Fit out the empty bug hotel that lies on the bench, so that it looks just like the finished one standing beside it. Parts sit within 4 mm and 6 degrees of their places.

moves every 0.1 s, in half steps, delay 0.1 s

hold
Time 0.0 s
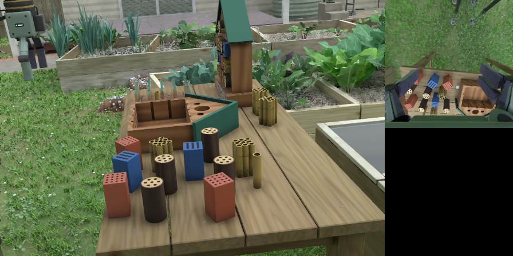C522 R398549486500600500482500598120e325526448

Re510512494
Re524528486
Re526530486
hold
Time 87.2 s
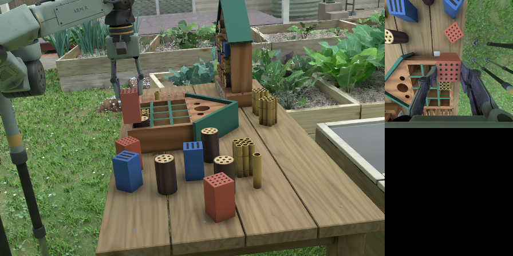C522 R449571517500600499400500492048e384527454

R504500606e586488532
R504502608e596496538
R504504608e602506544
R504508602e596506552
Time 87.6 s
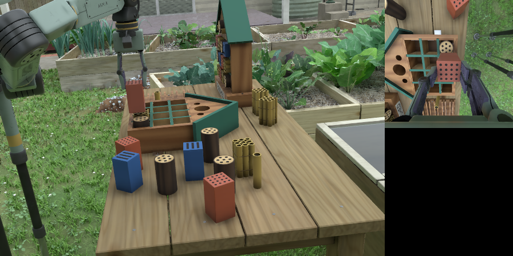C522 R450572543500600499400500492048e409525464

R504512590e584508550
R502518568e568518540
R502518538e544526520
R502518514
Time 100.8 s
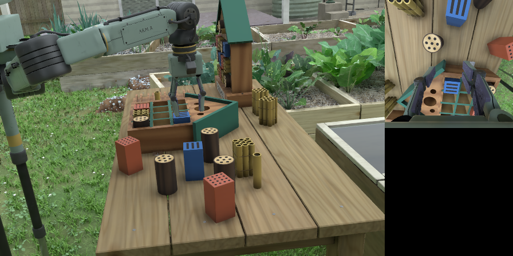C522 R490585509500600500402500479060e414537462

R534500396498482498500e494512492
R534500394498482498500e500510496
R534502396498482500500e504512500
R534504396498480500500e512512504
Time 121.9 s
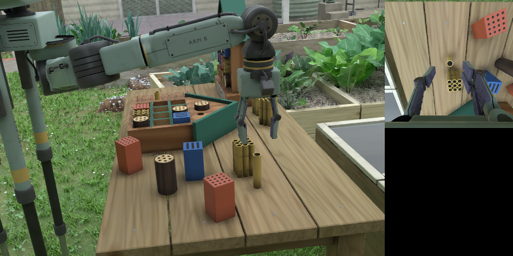C522 R528585459499600500400499493059e440541464

hold
hold
hold
R500512500500500500473
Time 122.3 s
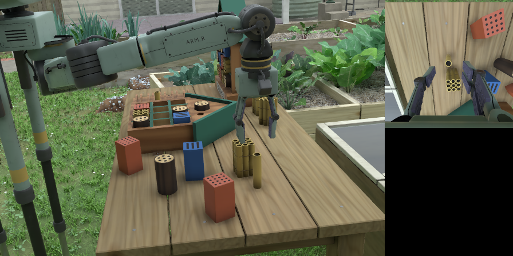C522 R528585459500600500400500493059e439541464

R502526500
R502544500
R502556500
R502552500
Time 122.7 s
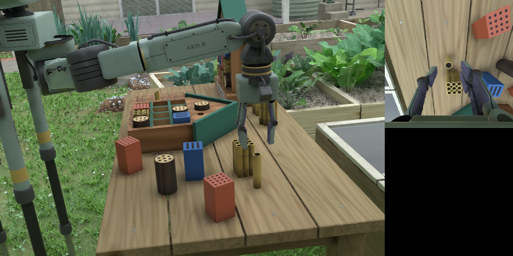C522 R528590459500600500400500493047e439544463

R500536500
Re498500498
R500504500
R500500500
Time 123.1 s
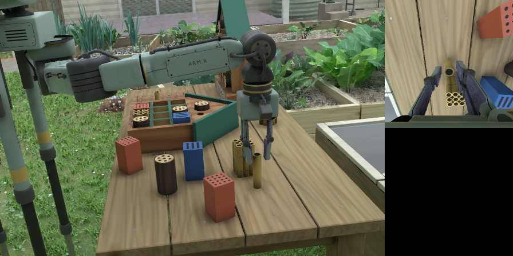C522 R528599459500600500400500493032e439548462

hold
hold
hold
R500500500500498500467
hold
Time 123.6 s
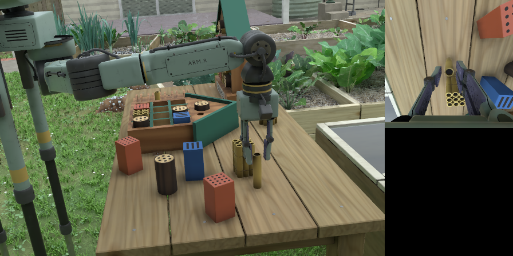C522 R528599459500600500400500493032e439548462

hold
hold
hold
hold
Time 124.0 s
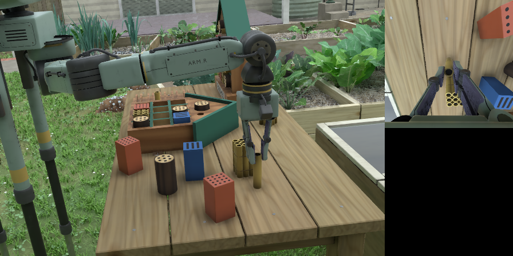C522 R528599459500600500400500492018e439548462

hold
hold
hold
hold
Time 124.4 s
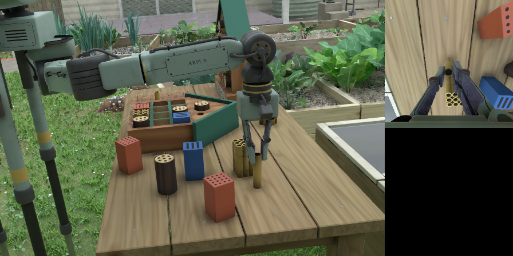C522 R528599459500600500400500492018e439548462

R500490500
R500476500
R498450506
R494422512
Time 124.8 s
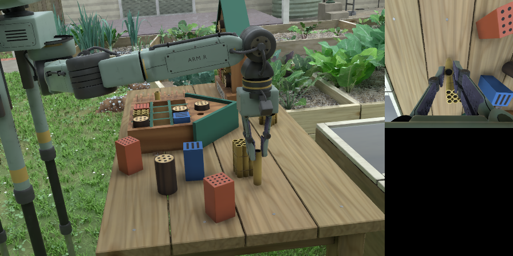C522 R528595459500600500400500492018e439547462

R490406528e498450512
R482408550e492448510
R474426570e486458506
R468448586e482468502
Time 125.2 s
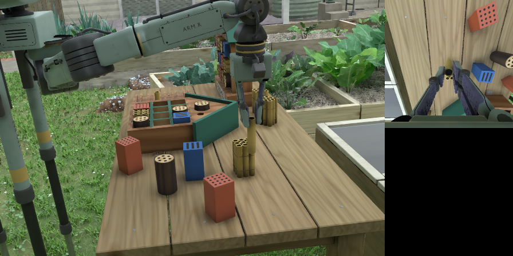C522 R525576467500600499400500492018e438538464

R466468598e480480498
R462484604e484482498
R462496606e488488498
R462500606e496492502
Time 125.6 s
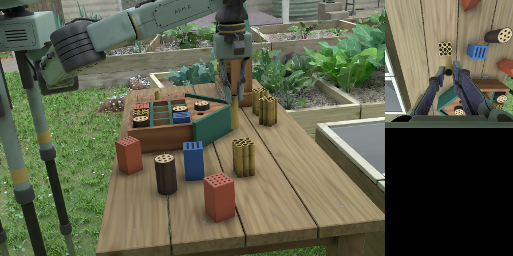C522 R517570488500600499400500492018e434532464

R462502610e500492504
R460502610e506488508
R462502608e512486512
R462504610e518488516
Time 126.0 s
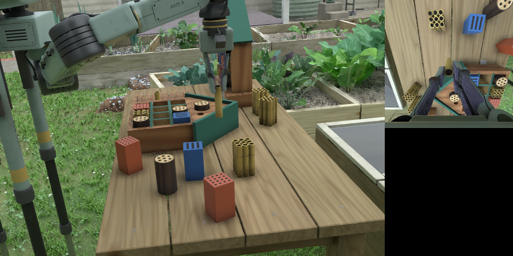C522 R509570511500600499400500492018e433529465

R462506608e522486520
R462510608e526486524
R466514592e526490522
R474520572e532518512
